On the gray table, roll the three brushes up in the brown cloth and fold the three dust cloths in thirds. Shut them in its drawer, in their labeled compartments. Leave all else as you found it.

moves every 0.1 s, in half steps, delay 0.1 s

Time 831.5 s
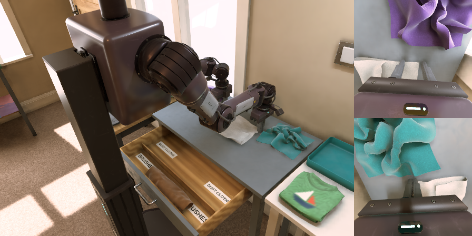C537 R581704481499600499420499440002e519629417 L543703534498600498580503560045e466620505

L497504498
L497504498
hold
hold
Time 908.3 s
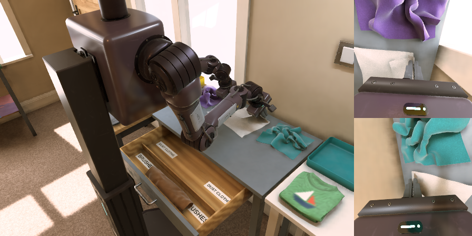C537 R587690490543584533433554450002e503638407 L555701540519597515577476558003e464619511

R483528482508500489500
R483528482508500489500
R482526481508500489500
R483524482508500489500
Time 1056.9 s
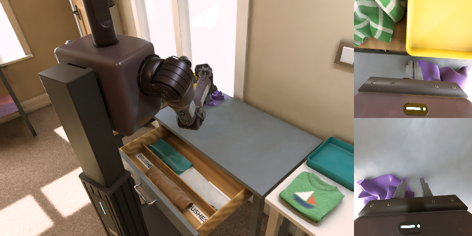C537 R521702537501600502420502440036e499652449 L500704570503600502579497561002e431644513

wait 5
R500498500
hold
hold
hold
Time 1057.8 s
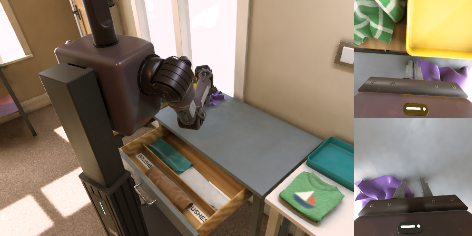C537 R521703537501600502420502440036e499652449 L500704570503600502579497561002e431644513

R499500498
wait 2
R500502497
hold
R500500500
hold
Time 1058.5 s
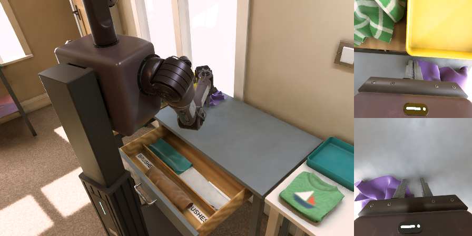C537 R521703537501600501420502440036e499652449 L500704570503600502579497561002e431644513

hold
hold
R498500494
R496500488
R496500483
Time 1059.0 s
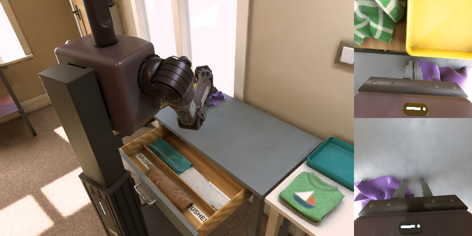C537 R521704537501600502420502440036e499652449 L500704570503600502579497561002e431644513

R496500483
R494500485
R493502483
R496500483
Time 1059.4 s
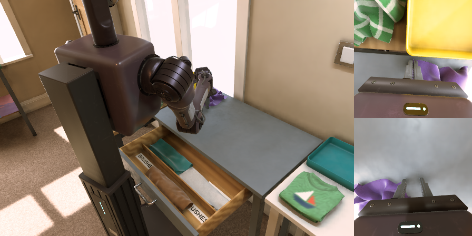C537 R519704533501600502420502440036e497655445 L500704570503600502579497561002e431644513

R496502483
R496500483
R495500482
R495502482
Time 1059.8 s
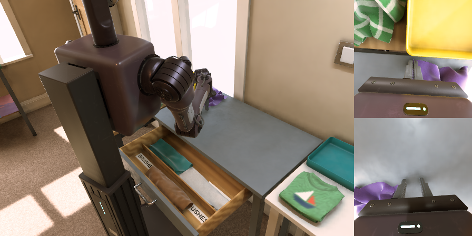C537 R519704530501600502420502440036e496656443 L500704570503600502579497561002e431644513

R494502485
R496502483
R495504482
R495504482
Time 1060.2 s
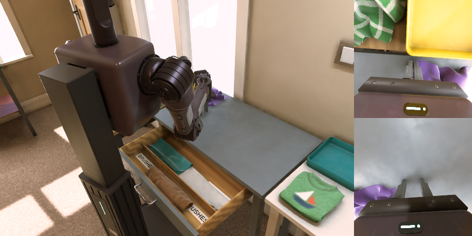C537 R518704527501600502420502440036e495657440 L500704570503600502579497561002e431643513

R495504479
R495504479
R495504479
R496504483
